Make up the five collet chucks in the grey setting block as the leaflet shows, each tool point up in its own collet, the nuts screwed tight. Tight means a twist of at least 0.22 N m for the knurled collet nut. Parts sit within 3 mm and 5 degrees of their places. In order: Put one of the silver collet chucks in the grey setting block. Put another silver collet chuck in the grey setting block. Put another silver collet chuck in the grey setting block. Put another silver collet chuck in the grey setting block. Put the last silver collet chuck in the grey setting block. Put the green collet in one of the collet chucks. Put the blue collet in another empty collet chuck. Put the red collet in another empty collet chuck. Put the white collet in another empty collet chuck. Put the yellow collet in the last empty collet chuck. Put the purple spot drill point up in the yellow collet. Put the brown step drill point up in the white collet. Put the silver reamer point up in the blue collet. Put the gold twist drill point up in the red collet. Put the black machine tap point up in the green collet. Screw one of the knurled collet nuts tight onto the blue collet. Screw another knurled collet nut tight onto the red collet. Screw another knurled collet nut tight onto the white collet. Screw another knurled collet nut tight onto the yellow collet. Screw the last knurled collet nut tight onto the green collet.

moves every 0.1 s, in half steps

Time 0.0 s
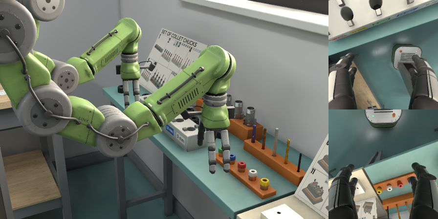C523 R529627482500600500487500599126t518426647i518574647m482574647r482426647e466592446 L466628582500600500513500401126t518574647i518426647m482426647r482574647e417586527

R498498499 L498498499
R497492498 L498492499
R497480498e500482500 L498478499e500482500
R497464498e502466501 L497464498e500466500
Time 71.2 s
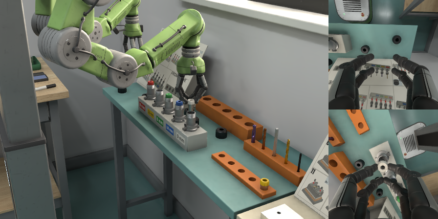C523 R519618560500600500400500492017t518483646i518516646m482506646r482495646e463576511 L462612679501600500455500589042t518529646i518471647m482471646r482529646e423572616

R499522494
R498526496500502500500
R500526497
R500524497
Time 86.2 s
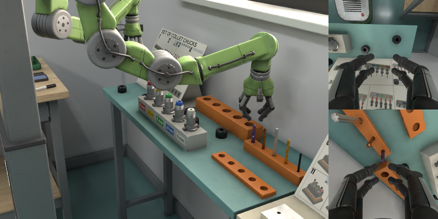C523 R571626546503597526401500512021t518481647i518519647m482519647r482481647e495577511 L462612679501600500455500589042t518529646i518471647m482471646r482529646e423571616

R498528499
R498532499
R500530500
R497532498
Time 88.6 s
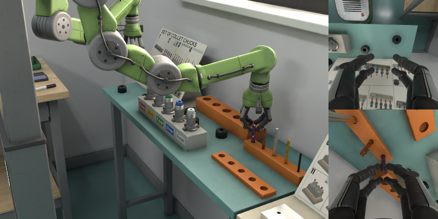C523 R571636546503597526401500512010t518488647i518514647m482508647r482492647e494581511 L462612679501600500455500589042t518529646i518471647m482471646r482529646e423572616

R498498499t500505498i500494498m500497498r500503498
Rt500509497i500489496m500493496r500507496
Rt500512496i500485494m500489493r500511493
Ri500484493m500489494r500511494
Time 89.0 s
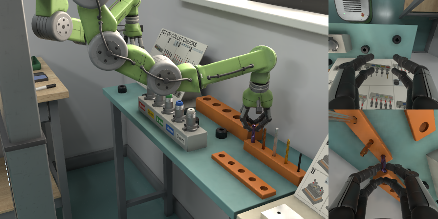C523 R571636546503597526401500512007t518490647i518513647m482506645r482494645e494581511 L462612679501600500455500589042t518529646i518471647m482471646r482529646e423572616

hold
hold
hold
R497488498
R497472498
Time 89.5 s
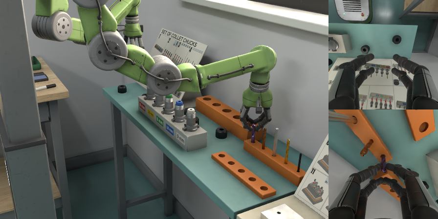C523 R571635546503597526401500512007t518490647i518513647m482506645r482494645e494581511 L462612679501600500455500589042t518529646i518471647m482471646r482529646e423572616

R498444499
R498416499
R486410512
R469426526
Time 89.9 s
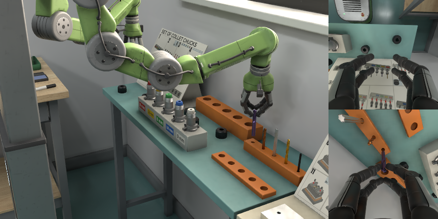C523 R570620546504596526401501512007t518490647i518513647m482506645r482494645e495577511 L462612679501600500455500589042t518529646i518471647m482471646r482529646e423572616

R444450548499500502500
R422466566
R411476577
R408478580
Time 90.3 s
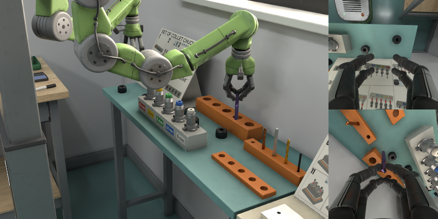C523 R556612559504597525401501512007t518490647i518513647m482506645r482494645e486578515 L462612679501600500455500589042t518529646i518471647m482471646r482529646e423572616

R408480580
R408480578
R408480578
R409478579
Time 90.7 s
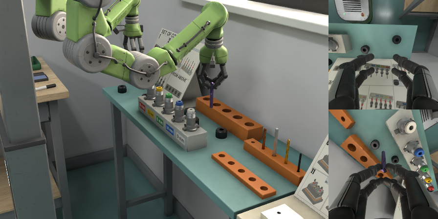C523 R539609574504597525401501513007t518490647i518513647m482506645r482494645e477579519 L462612679501600500455500589042t518529646i518471647m482471646r482529646e423572616

R409478579
R408480578
R409480576
R411478577
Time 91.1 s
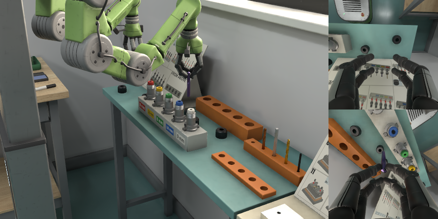C523 R517604594504597525401501513007t518490647i518513647m482506645r482494645e471579525 L462612679501600500455500589042t518529646i518471647m482471646r482529646e423572616

R411478577
R411478577
R417480569
R428486558
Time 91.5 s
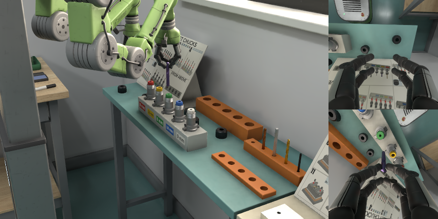C523 R499600611504597525401501512007t518490647i518513647m482506645r482494645e467577534 L462613679501600500455500589042t518529646i518471647m482471646r482529646e423572616

R452500538
R475514519
R491514505
R497506498
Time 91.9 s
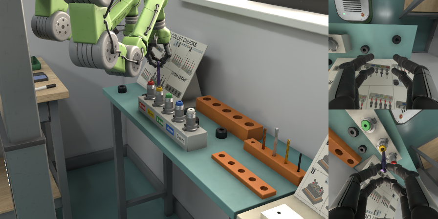C523 R492602617503597525401500512007t518490647i518513647m482506645r482494645e465578537 L462613679501600500455500589042t518529646i518471647m482471646r482529646e423572616

hold
hold
R501500493
R502502488
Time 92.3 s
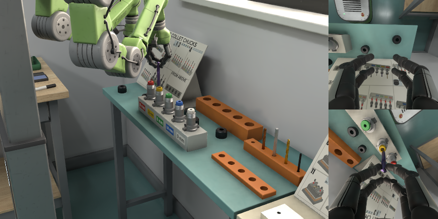C523 R492602616503597525401500512007t518490647i518513647m482506645r482494645e465578537 L462612679501600500455500589042t518529646i518471647m482471646r482529646e423572616

R501504486
R501504486
hold
hold
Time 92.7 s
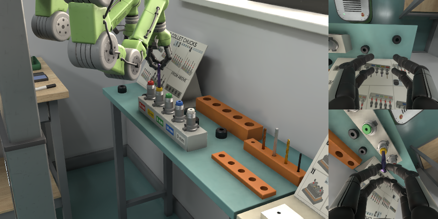C523 R492603614503597526401500512007t518490647i518513647m482506645r482494645e465579535 L462612679501600500455500589042t518529646i518471647m482471646r482529646e423572616

hold
R498498496
R498500496
R501502496
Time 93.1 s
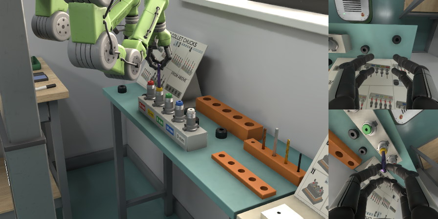C523 R492603614503597525401500512007t518490647i518513647m482506645r482494645e465579535 L462613679501600500455500589042t518529646i518471647m482471646r482529646e423572616

R500506497
R500506497
R498506496
R498504496
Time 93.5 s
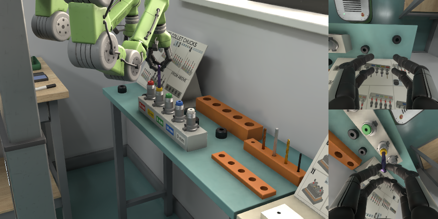C523 R492605614503597525401500512007t518490647i518513647m482506645r482494645e464580535 L462612679501600500455500589042t518529646i518471647m482471646r482529646e423572616

hold
hold
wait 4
R501498496
hold
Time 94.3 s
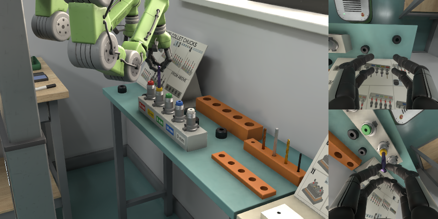C523 R493605614503597525401500512007t518490647i518513647m482506645r482494645e464580534 L462613679501600500455500589042t518529646i518471647m482471646r482529646e423572616

hold
hold
R497508498
R497518498
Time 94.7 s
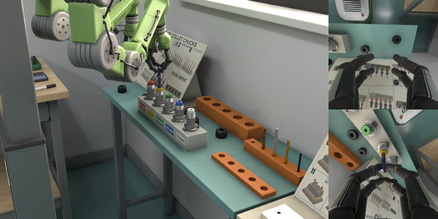C523 R492607614503597525401500512007t518490647i518513647m482506645r482494645e464581534 L462612679501600500455500589042t518529646i518471647m482471646r482529646e423572616

R500524497
R500526497
R500526497
R498522496t500507497i500488496m500492497r500508497
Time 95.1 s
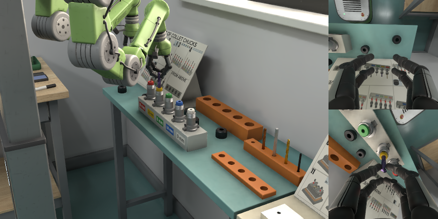C523 R493612614503597525401500512007t518490647i518513647m482506645r482494645e464583533 L462613679501600500455500589042t518529646i518471647m482471646r482529646e423572616

R498510496t500503499i500496499m500497499r500503499
R498502496t500499500i500501500m500501500r500499500
Rt500499500i500501500m500501500r500499500
Rt500498500i500502500m500502500r500498500
Rt500498500i500502500m500502500r500498500
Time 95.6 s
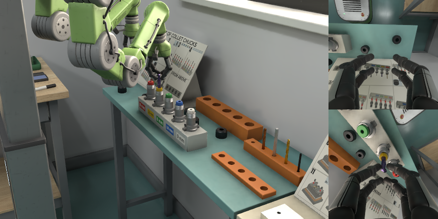C523 R492613614503597525401500512011t518488647i518515647m482508646r482492646e464584532 L462612679501600500455500589042t518529646i518471647m482471646r482529646e423572616

Rt500494500i500505500m500507500r500493500
Ri500504499m500508500r500492500
Ri500501499
Rm500505501r500496501
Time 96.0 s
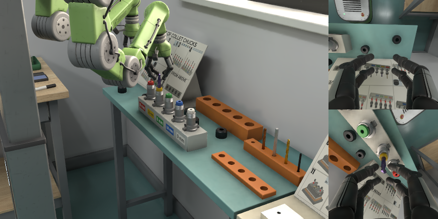C523 R492613614503597525401500512020t518483647i518519647m482515646r482485646e464584532 L462613679501600500455500589042t518529646i518471647m482471646r482529646e423572616

R500496497
R500484497i500499500r500498501
R500468497r500499500
R503448492
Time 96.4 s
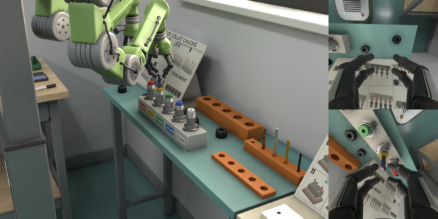C523 R492611614503597526401500512019t518482647i518518647m482517647r482483647e464583533 L462612679501600500455500589042t518529646i518471647m482471646r482529646e423572616

R512440484
R534460463
R556490442
R573512427e515502458 Le502502501
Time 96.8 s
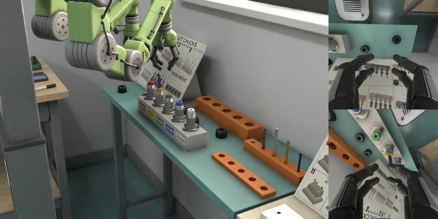C523 R499602607503597526401500512019t518482647i518518647m482517647r482483646e466579531 L462613679501600500455501589042t518529646i518471647m482471646r482529646e423572616

R583522418
R585526415
R585526415
R584524416
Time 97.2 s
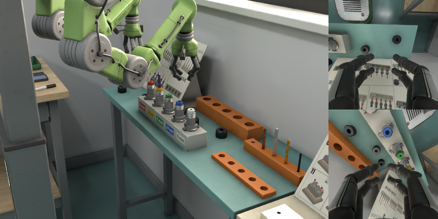C523 R518607590503597526401500512019t518482647i518518647m482517647r482483646e470581522 L462612679501600500455500589042t518529646i518471647m482471646r482529646e423572616

R586524417
R586524417
R585522415
R585522415
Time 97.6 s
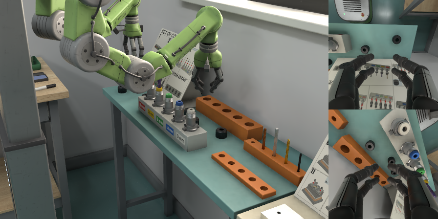C523 R536612572503597526401499512019t518482647i518518647m482517647r482483646e475582516 L462612679501600500455500589042t518529646i518471647m482471646r482529646e423572616

R585524415
R584524416
R584522416
R586522417
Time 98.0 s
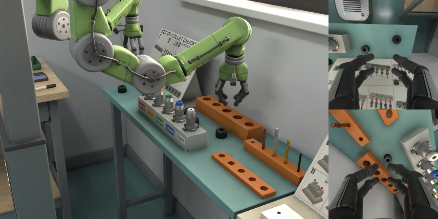C523 R555618555502597526401499512019t518482647i518518647m482517647r482483646e484580512 L462612679501600500455500589042t518529646i518471647m482471646r482529646e423572616

R586522417
R581522421
R573520427
R553514445
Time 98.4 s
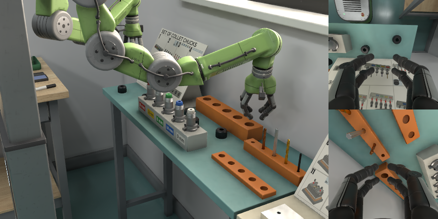C523 R572623538502597526401499512019t518482647i518518647m482517647r482483646e496577508 L462612679501600500455500589042t518529646i518471647m482471646r482529646e423572616

R532506466
R514502486
hold
hold
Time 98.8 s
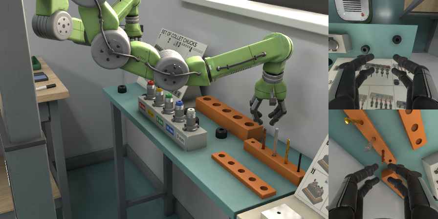C523 R577624533503597526401500512019t518482647i518518647m482517647r482483646e500576507 L462612679501600500455500589042t518529646i518471647m482471646r482529646e423572616

hold
hold
R498498499
hold
R497498500
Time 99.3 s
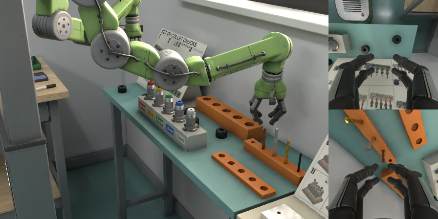C523 R577624534503597526401500512019t518482647i518518647m482517647r482483646e499576507 L462612679501600500455500589042t518529646i518471647m482471646r482529646e423572616

hold
hold
hold
R497510500
R497522500
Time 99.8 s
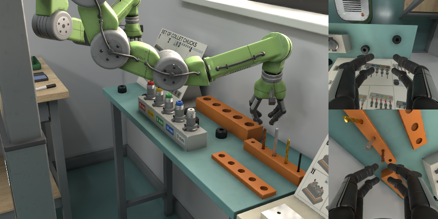C523 R577625534503597526401500512019t518482647i518518647m482517647r482483646e499576507 L462612679501600500455500589042t518529646i518471647m482471646r482529646e423572616

R498530499
R498534499
R498530499
R498524499
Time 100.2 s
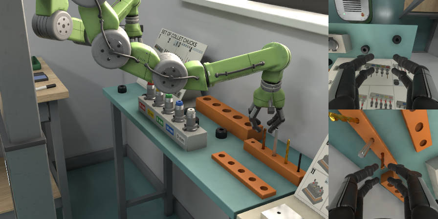C523 R577632534503597525401500512019t518482647i518518647m482517647r482483646e499578507 L462612679501600500455500589042t518529646i518471647m482471646r482529646e423572616

R498512499
hold
hold
Rt500504499i500497500m500497500r500502500
Rt500506499i500495500m500495500r500505500
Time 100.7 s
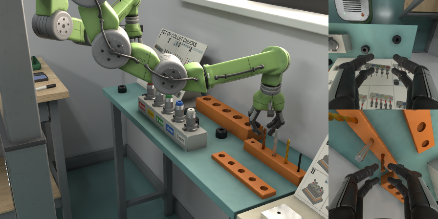C523 R577634534503597526401500512018t518483647i518517647m482517647r482483646e499578507 L462612679501600500455500589042t518529646i518471647m482471646r482529646e423572616

Rt500506500i500495500m500495500
Rt500505500i500495500m500495500r500505500
Rt500504500i500495500m500495500r500505500
Rt500505500i500495500m500495500r500505500
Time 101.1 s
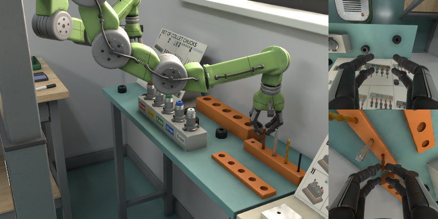C523 R577634534503597526401500512007t518490647i518512647m482511647r482489647e499578507 L462612679501600500455500589042t518529646i518471647m482471646r482529646e423572616

Rt500500499i500500499m500495500r500505500
Rt500500499i500500499m500495500r500505500
Rt500504499i500495498m500498499r500502499
Rt500508498i500489497m500493497r500506497
Rt500511496i500485495m500489494r500511494
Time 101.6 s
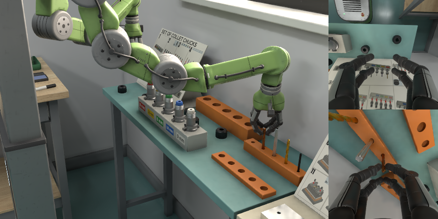C523 R577634534503597526401500512004t518491647i518512647m482506646r482493646e499578507 L462612679501600500455500589042t518529646i518471647m482471646r482529646e423572616

Rt500511495i500484493m500488494r500512494
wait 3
R498496499
R498480499
R498458499
R496426499
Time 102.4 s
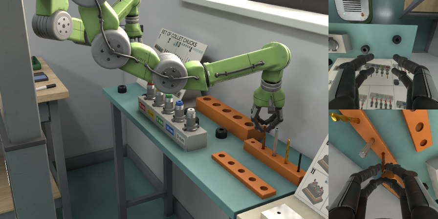C523 R577630534503597526401500512004t518491647i518511647m482505646r482494646e499577507 L462612679501600500455500589042t518529646i518471647m482471646r482529646e423572616

R488404503
R462410516
R431430532
R404450544
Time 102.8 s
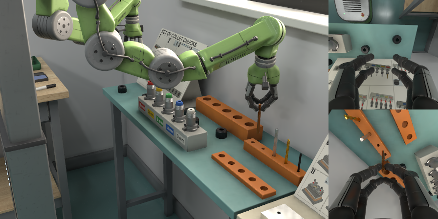C523 R570612537504597526401501513003t518491647i518511647m482505646r482494646e494575508 L462612679501600500455500589042t518529646i518471647m482471646r482529646e423572616

R388460551
R381464554
R380464555
R381464554
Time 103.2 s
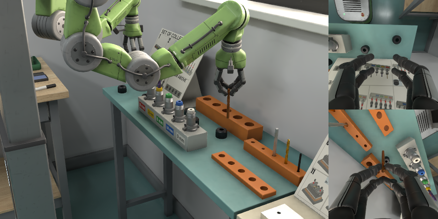C523 R546604549505597525401502513003t518491647i518511647m482505646r482494646e477577509 L462612679501600500455500589042t518529646i518471647m482471646r482529646e423572616

R384466553
R393470548
R409476540
R439496526
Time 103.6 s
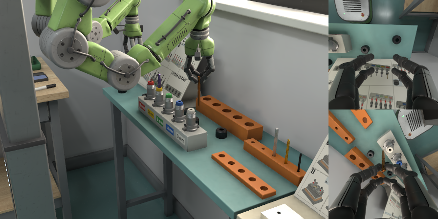C523 R524597559505597525401501513003t518491647i518511647m482505646r482494646e464576509 L462612679501600500455500589042t518529646i518471647m482471646r482529646e423572616

R469516511
R488518503
hold
hold
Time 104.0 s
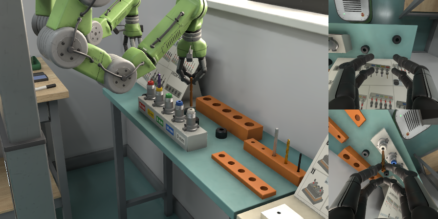C523 R520599561504597525401500512003t518491647i518511647m482505646r482494646e462578508 L462612679501600500455500589042t518529646i518471647m482471646r482529646e423572616

hold
hold
hold
hold
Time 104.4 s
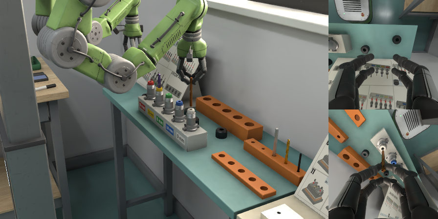C523 R520599561503597525401500512003t518491647i518511647m482505646r482494646e462578508 L462612679501600500455500589042t518529646i518471647m482471646r482529646e423572616

hold
Re483468489
R498498496
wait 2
R499504492
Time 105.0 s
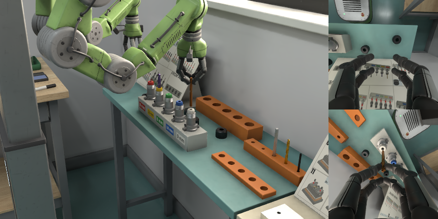C523 R520599561503597526401500512003t518491647i518511647m482505646r482494646e462578508 L462612679501600500455500589042t518529646i518471647m482471646r482529646e423572616

R498510486
hold
hold
hold
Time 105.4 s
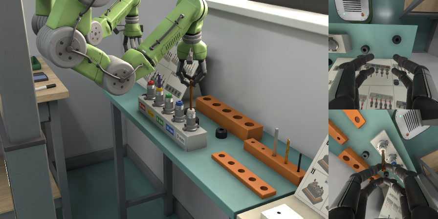C523 R520601559503597526401500512003t518491647i518511647m482505646r482494646e461579507 L462612679501600500455500589042t518529646i518471647m482471646r482529646e423572616

hold
R500502497e498496499
R500504497e497496498
R498506496e497498498
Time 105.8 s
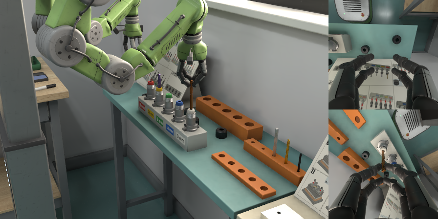C523 R520601559503597526401500512003t518491647i518511647m482505646r482494646e461578507 L462612679501600500455500589042t518529646i518471647m482471646r482529646e423572616

R497508498e497500498
R498508499e497500498
Re498500499
hold
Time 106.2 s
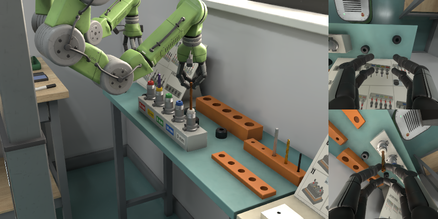C523 R520603559503597525401500512003t518491647i518511647m482505646r482494646e460578506 L462612679501600500455500589042t518529646i518471647m482471646r482529646e423572616

hold
R500508497
R498518496
R497524498
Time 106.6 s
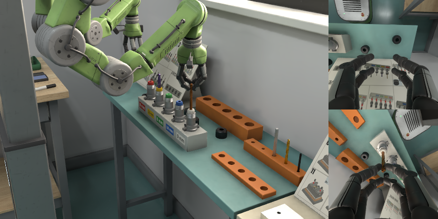C523 R520605559503597525401500512003t518491647i518511647m482505646r482494646e460580506 L462612679501600500455500589042t518529646i518471647m482471646r482529646e423572616

R498528499
R500526497
R500522497t500508496i500489495m500492496r500508496
R498512499t500503499i500496499m500497499r500503499
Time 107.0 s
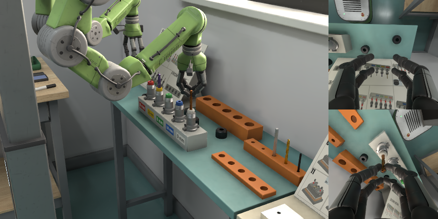C523 R520611559503597525401500512004t518491647i518511647m482505646r482494646e459583505 L462612679501600500455500589042t518529646i518471647m482471646r482529646e423572616

Rt500499500i500501500m500501500r500499500
Rt500499500i500501500m500501500r500499500
Rt500498500i500502500m500502500r500498500
Rt500498500i500502500m500502500r500498500
Rt500494500i500505500m500507500r500494500
